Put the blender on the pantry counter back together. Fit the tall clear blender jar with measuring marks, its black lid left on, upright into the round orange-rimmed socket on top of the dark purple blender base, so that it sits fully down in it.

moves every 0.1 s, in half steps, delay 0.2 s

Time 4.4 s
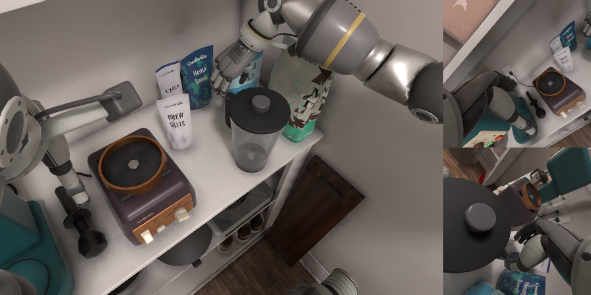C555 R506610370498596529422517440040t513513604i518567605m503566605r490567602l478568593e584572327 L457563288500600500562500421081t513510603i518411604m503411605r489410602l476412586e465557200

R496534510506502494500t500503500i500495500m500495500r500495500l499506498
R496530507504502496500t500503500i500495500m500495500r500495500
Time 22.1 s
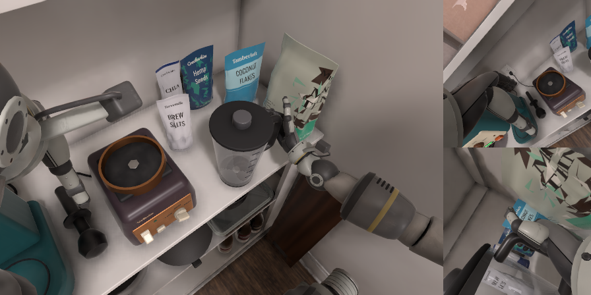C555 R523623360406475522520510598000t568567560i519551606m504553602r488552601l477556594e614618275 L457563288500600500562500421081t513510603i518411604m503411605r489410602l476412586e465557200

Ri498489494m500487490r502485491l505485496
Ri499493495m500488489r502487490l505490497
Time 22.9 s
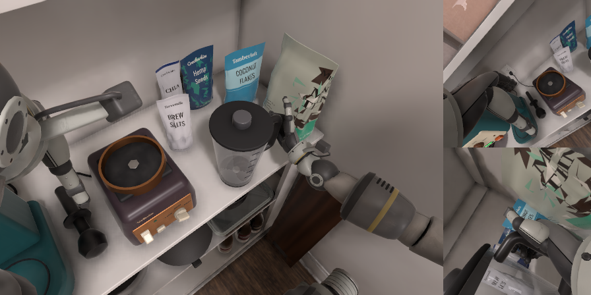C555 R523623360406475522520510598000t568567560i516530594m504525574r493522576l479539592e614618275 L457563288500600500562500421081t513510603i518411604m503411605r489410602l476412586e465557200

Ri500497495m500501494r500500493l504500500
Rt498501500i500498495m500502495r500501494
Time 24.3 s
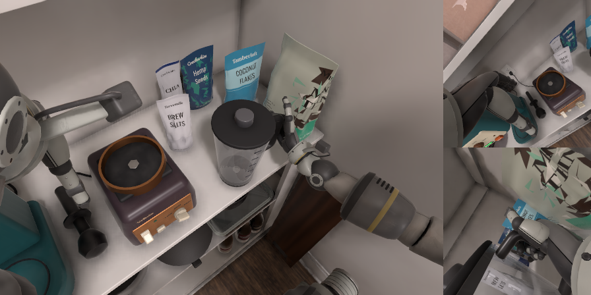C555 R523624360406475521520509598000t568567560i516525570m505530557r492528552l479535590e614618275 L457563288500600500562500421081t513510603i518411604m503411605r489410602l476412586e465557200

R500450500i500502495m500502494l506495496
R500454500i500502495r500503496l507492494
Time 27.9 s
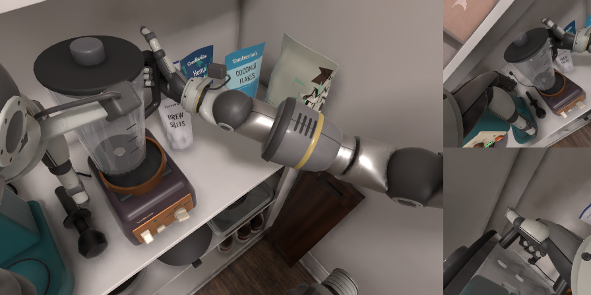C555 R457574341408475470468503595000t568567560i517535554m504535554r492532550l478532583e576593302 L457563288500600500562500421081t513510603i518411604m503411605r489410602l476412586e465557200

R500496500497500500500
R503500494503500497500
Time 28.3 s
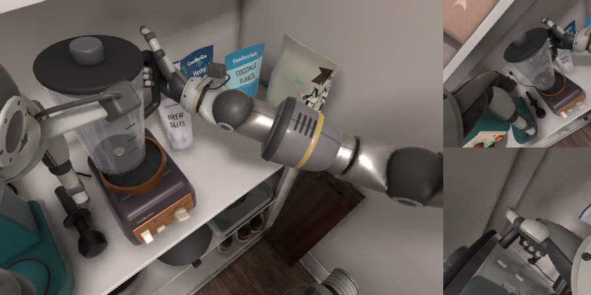C555 R457574341408477470468502595000t568567560i517535554m504535554r492532550l478532583e577593302 L457563288500600500562500421081t513510603i518411604m503411605r489410602l476412586e465557200

R503518492
R501522496501500499500
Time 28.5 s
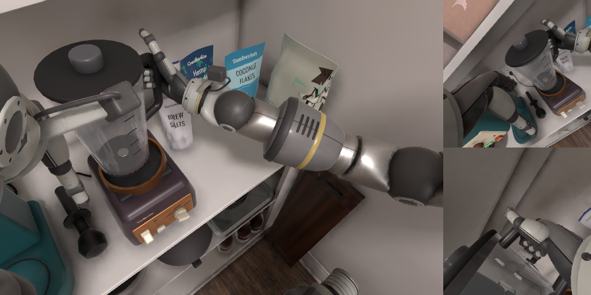C555 R458576339406484469469497595000t568567560i517535554m504535554r492532550l478532583e578594303 L457563288500600500562500421081t513510603i518411604m503411605r489410602l476412586e465557200

R500522497
R501514499
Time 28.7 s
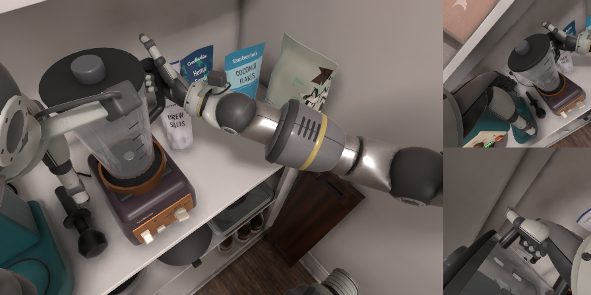C555 R458579339406485468469496595000t568567560i517535554m504535554r492532550l478532583e579594303 L457563288500600500562500421081t513510603i518411604m503411605r489410602l476412586e465557200

hold
hold
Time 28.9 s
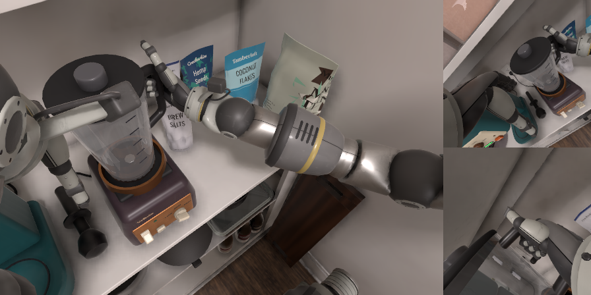C555 R458581339406485468469496595000t568567560i517535554m504535554r492532550l478532583e578595302 L457563288500600500562500421081t513510603i518411604m503411605r489410602l476412586e465557200

hold
hold
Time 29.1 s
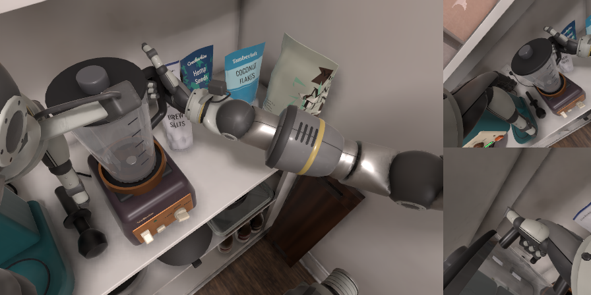C555 R458581339406485468469496595000t568567560i517535554m504535554r492532550l478532583e579595302 L457563288500600500562500421081t513510603i518411604m503411605r489410602l476412586e465557200

hold
hold
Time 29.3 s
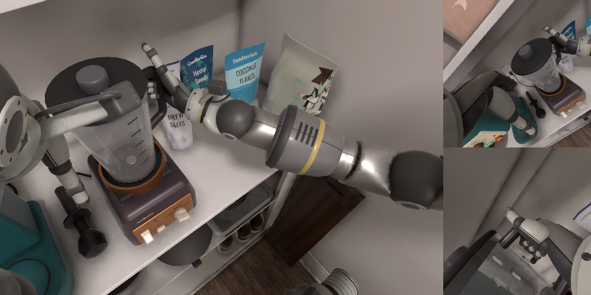C555 R458581339406485468469496595000t568567560i517535554m504535554r492532550l478532583e579595302 L457563288500600500562500421081t513510603i518411604m503411605r489410602l476412586e465557200

hold
R500500500
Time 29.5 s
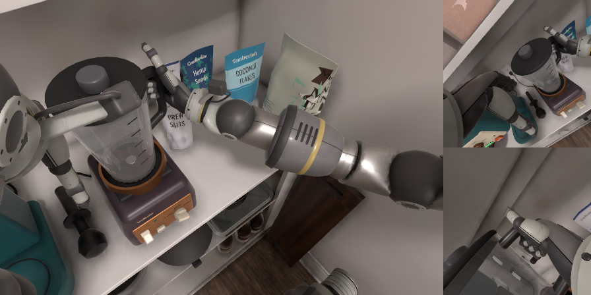C555 R458581339406485468469496595000t568567560i517535554m504535554r492532550l478532583e579595302 L457563288500600500562500421081t513510603i518411604m503411605r489410602l476412586e465557200

R500504500
R499506499500500500500
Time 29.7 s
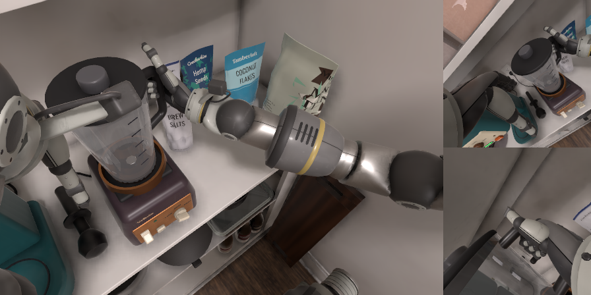C555 R458581339406485468469496595000t568567560i517535554m504535554r492532550l478532583e579595302 L457563288500600500562500421081t513510603i518411604m503411605r489410602l476412586e465557200

R499504499
R500502500
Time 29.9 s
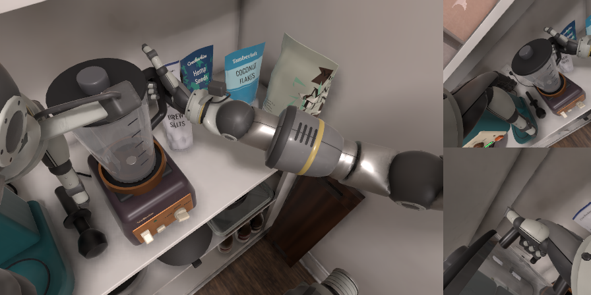C555 R458582339406485468469495595000t568567560i517535554m504535554r492532550l478532583e578595302 L457563288500600500562500421081t513510603i518411604m503411605r489410602l476412586e465557200

hold
hold
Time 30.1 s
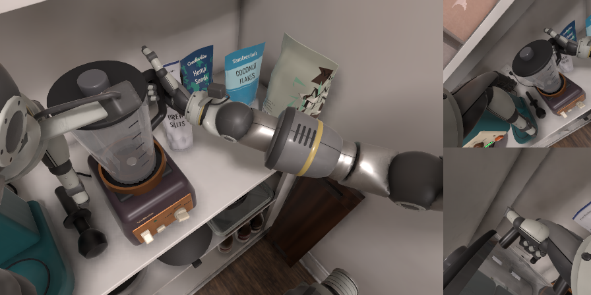C555 R458582339406485468469495595000t568567560i517535554m504535554r492532550l478532583e578595301 L457563288500600500562500421081t513510603i518411604m503411605r489410602l476412586e465557200

Ri500497504m500499508r500499508l496513507
Ri500498505m501501509r500500509l498513507
Ri501501509m500501510r499501510l499514506
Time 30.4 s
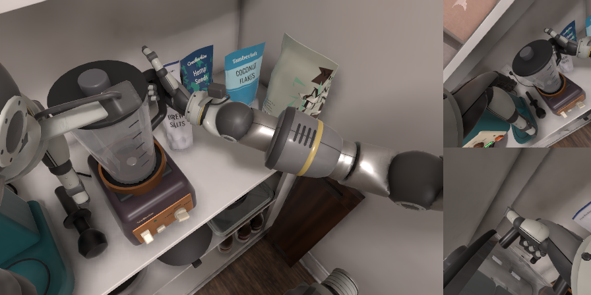C555 R458582339406485468469495595000t568567560i517535554m504535554r492532550l478532583e578595302 L457563288500600500562500421081t513510603i518411604m503411605r489410602l476412586e465557200

Ri502502510m500503511r499502510l501516504
R499504499501500499500i501503510m500504510r499503510l500516503
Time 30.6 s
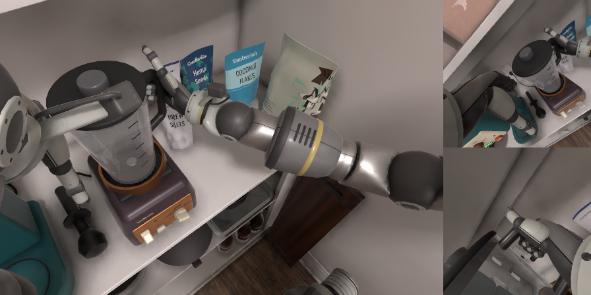C555 R458582339406485468469495595000t568567560i516533558m505535561r492531557l475543589e578595302 L457563288500600500562500421081t513510603i518411604m503411605r489410602l476412586e465557200

Ri501505510m500505511r499504510l500516501
Ri500506510m500506510r499506510l499516499
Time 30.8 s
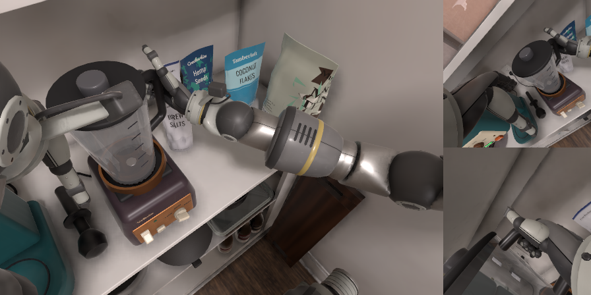C555 R458582339406485468468495595000t568567560i518534565m504536567r491533563l476552592e578595302 L457563288500600500562500421081t513510603i518411604m503411605r489410602l476412586e465557200

Ri500507510m500508510r500507510l498516498
Ri500508509m500509510r500508510l498516497
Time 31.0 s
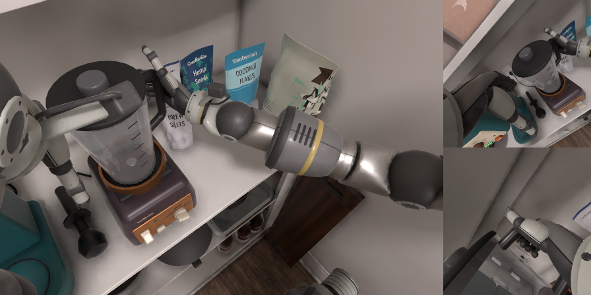C555 R458582339406485468468495595000t568567560i518537571m504539574r491535569l476562592e578595302 L457563288500600500562500421081t513510603i518411604m503411605r489410602l476412586e465557200

Ri500509509m500510509r500509509l498514496
Ri500510508m500511508r500510509l499512495
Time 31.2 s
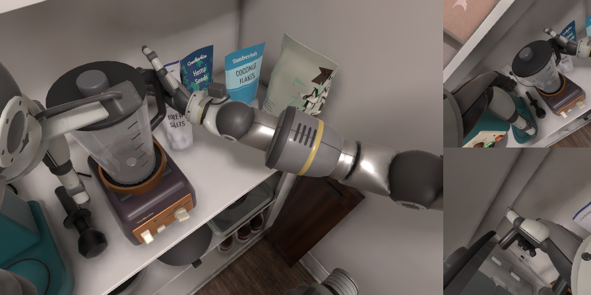C555 R458582339406486468468495595000t568567560i518541577m504544580r490539576l474573591e578595302 L457563288500600500562500421081t513510603i518411604m503411605r489410602l476412586e465557200

Ri500508507m499512508r500511508l499509496
Ri500506506m499513507r500512507l499507496
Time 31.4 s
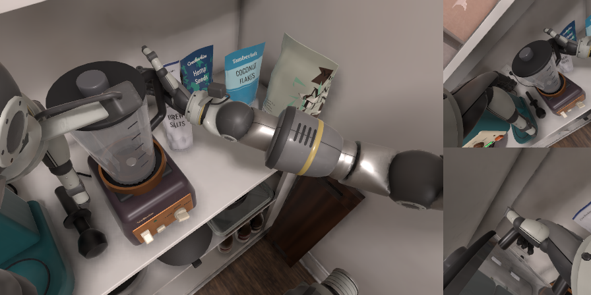C555 R458582339406486468468495595000t568567560i518547583m504550586r490545582l473582589e578595302 L457563288500600500562500421081t513510603i518411604m503411605r489410602l476412586e465557200

Ri500504505m500514505r500513506
R500502500i500504504m500515504r499514505
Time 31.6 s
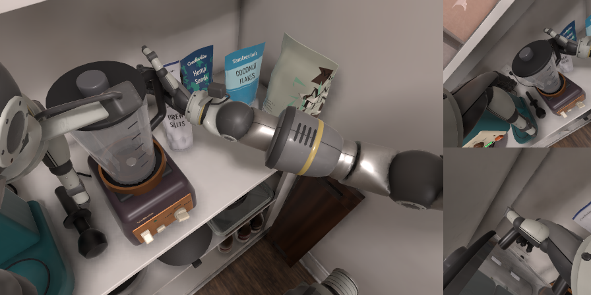C555 R458582339406486468468495595000t568567560i518552588m504558591r490552587l473588586e578595302 L457563288500600500562500421081t513510603i518411604m503411605r489410602l476412586e465557200

Ri500504504m500512503r499511504
Ri500504504m500508503r500509503
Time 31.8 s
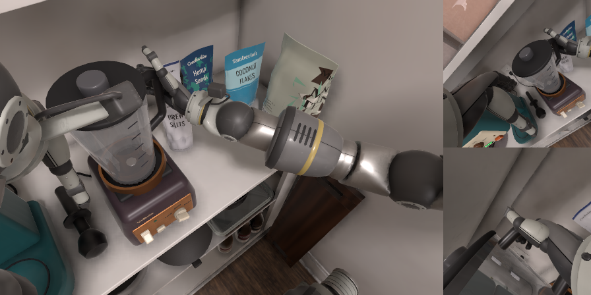C555 R458582339406486468468495595000t568567560i518555591m504566595r490560591l472588585e578595302 L457563288500600500562500421081t513510603i518411604m503411605r489410602l476412586e465557200

Ri500503504m500506503r500506503
R499500499i499504504m500505503r500505503
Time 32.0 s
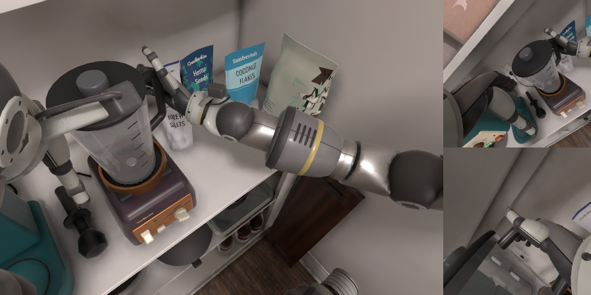C555 R458583339406486468468495595000t568567560i518557593m504574597r490567594l472588586e578595302 L457563288500600500562500421081t513510603i518411604m503411605r489410602l476412586e465557200

Ri499504503m500505503r500505503
R507500504i500505503m500505502r500505502
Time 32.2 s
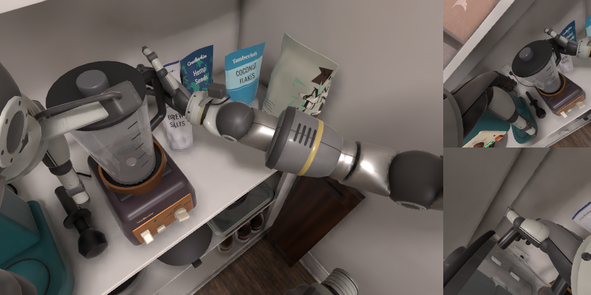C555 R458583339406486468468495595000t568567560i518560596m504578599r490571596l472588586e578595302 L457563288500600500562500421081t513510603i518411604m503411605r489410602l476412586e465557200

R520500515i500505503m500505502r500505502
R531500526i500504503m500505502r500505502
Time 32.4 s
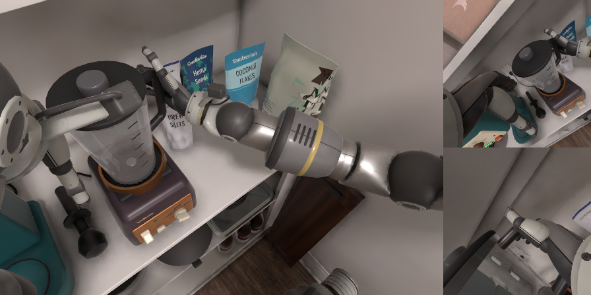C555 R458583339406486468468495595000t568567560i517562598m504581601r490575598l472588586e579595302 L457563288500600500562500421081t513510603i518411604m503411605r489410602l476412586e465557200

R539500532t499500500i500504503m500505502r500505502
R548500529t500499500i500505502m500506501r500506501
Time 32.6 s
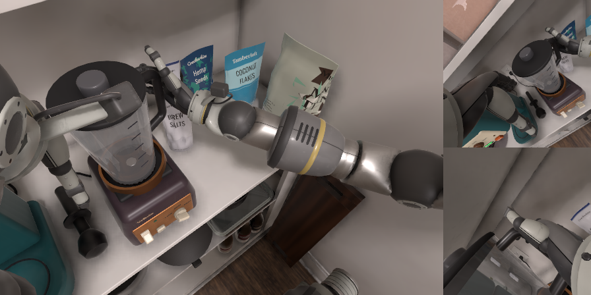C555 R461583341406486468469495595000t568568560i517566600m504584602r490578599l472588585e582595304 L457563287500600500562500421081t513510603i518411604m503411605r489410602l476412586e465557200

R558500522i500506502m500506501r500506501
R565500504i500506502m500506501r500506501
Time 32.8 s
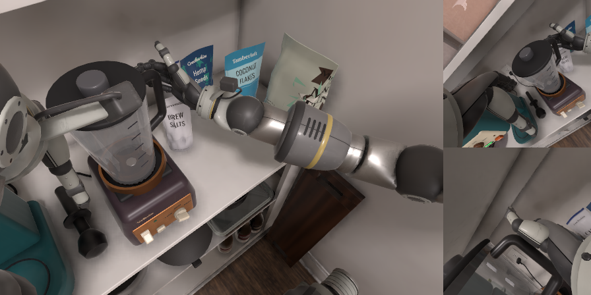C555 R465583344406486468469495595000t568568560i517568602m504588603r490581600l472588585e587596307 L457563288500600500562500421081t513510603i518411604m503411605r489410602l476412586e465557200

R568500484i500505501m500506500r500506500
R560500476i500506501m500504500r499506500
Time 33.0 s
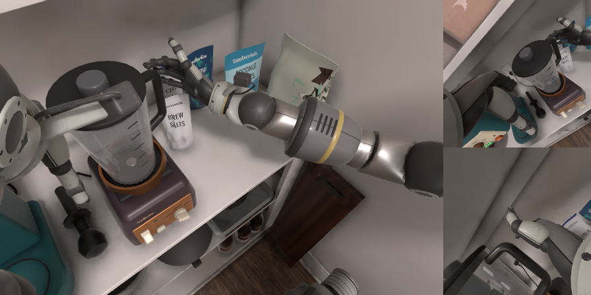C555 R472583346406486468469495595003t568567560i517572603m504592604r490585601l472588585e594599309 L457563288500600500562500421081t513510603i518411604m503411605r489410602l476412586e465557200

R546500478i500506500r499506499
R527500488i500506500r499506499
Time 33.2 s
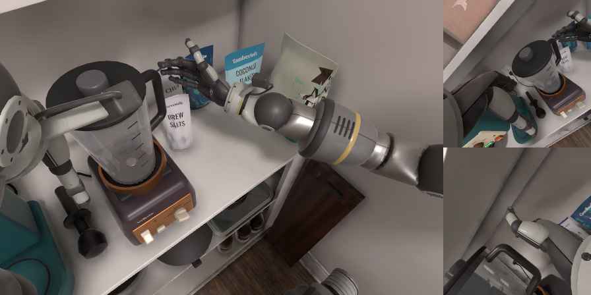C555 R479583344406486468469495595006t568567560i517575604m504596604r490589601l472589585e601602308 L457563288500600500562500421081t513510603i518411604m503411605r489410602l476412586e465557200

R510500496i500505500
Ri500505500r500502500
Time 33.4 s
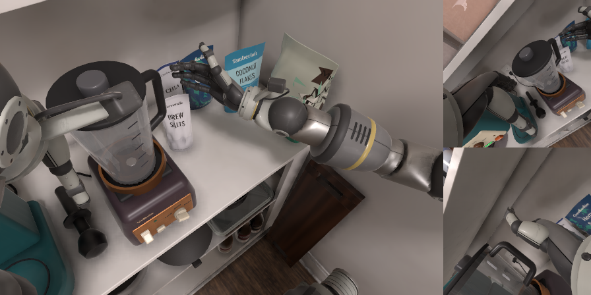C555 R484583342406486468469495595009t568567560i517580604m504597604r489593600l472589585e604604307 L457563287500600500562500421081t513510603i518411604m503411605r489410602l476412586e465557200

Ri500504500
Ri500505499
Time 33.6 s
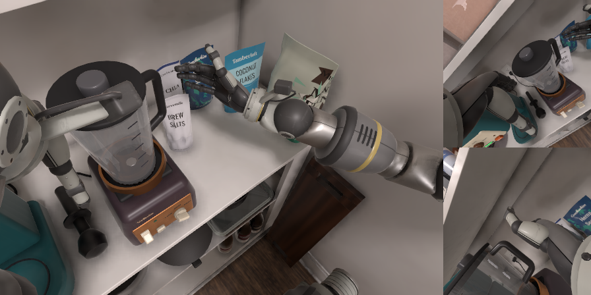C555 R484583341406485468469495595011t568567560i518583604m504597604r489596600l472589585e605604307 L457563288500600500562500421081t513510603i518411604m503411605r489410602l476412586e465557200

Ri501505499
Ri501505499
Ri500504499
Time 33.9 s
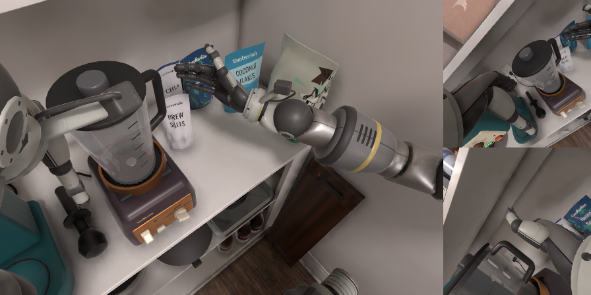C555 R484583341406485468469495595013t568567560i518587604m504597604r489596600l472589585e605604307 L457563288500600500562500421081t513510603i518411604m503411605r489410602l476412586e465557200

Ri500504499
Ri500504499
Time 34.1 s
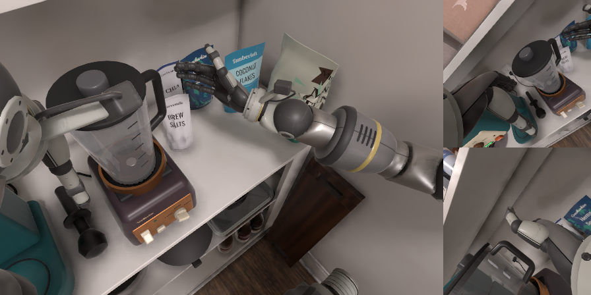C555 R484583341406485468468495595015t568567560i518591603m504597604r489596600l472589585e605604307 L457563288500600500562500421081t513510603i518411604m503411605r489410602l476412586e465557200

hold
hold
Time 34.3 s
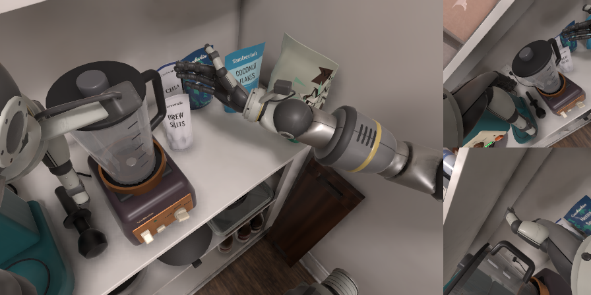C555 R484583341406485468468495595016t568567560i518594602m504597604r489596600l472589585e604604307 L457563288500600500562500421081t513510603i518411604m503411605r489410602l476412586e465557200

hold
hold
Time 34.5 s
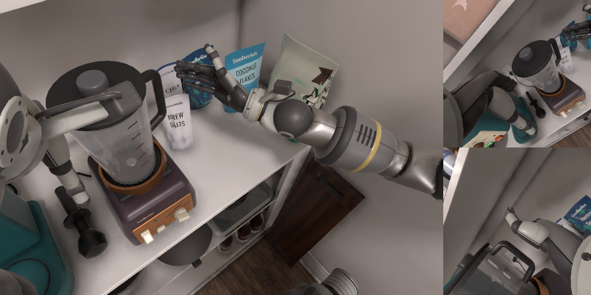C555 R484583341406485468468495595016t568567560i518594602m504597604r489596600l472589585e604604307 L457563288500600500562500421081t513510603i518411604m503411605r489410602l476412586e465557200

hold
hold
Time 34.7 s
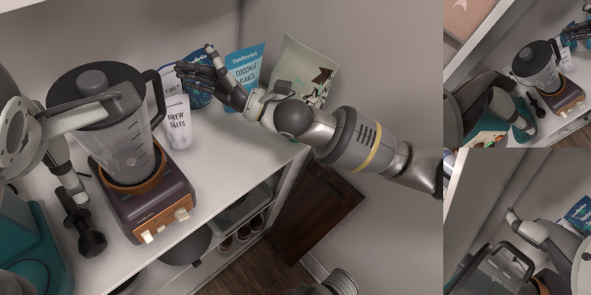C555 R484583341406485468468495595016t568567560i518594602m504597604r489596600l472589585e604604307 L457563288500600500562500421081t513510603i518411604m503411605r489410602l476412586e465557200

done
